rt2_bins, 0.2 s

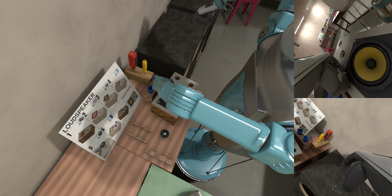R 332 -460 1137, 0 0 -100, 100 0 0, 57, tips 15 11 124, 21 82 125, 4 83 125. L 419 -116 918, 26 -21 -94, 64 77 0, 4, tips 17 -32 107, 18 -58 108, 7 -44 68. Base. Camera 378 436 1734, 15 -48 -87, -95 -30 0

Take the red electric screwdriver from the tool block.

0 128 128 128 128 128 128 104 128 128 128 128 128 128 128 128 128 128 128 129 129 129 129 241 129 127 128 128 126 128 128 128 130 128 128 128
